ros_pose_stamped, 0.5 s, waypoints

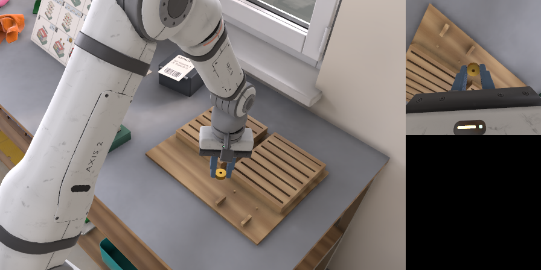R 536 -33 98, -1 0 -100, -57 82 1, 25. Camera -30 -309 826, 62 36 -70, 56 -83 6
pose: {position: {x: 0.5359, y: -0.0328, z: 0.0985}, orientation: {x: 0.298, y: -0.955, z: -0.004, w: 0.007}}
gripper: {position: 0.0246}

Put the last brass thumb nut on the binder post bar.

pose: {position: {x: 0.5375, y: 0.0362, z: 0.1171}, orientation: {x: 0.570, y: -0.822, z: 0.002, w: 0.004}}
gripper: {position: 0.0005}
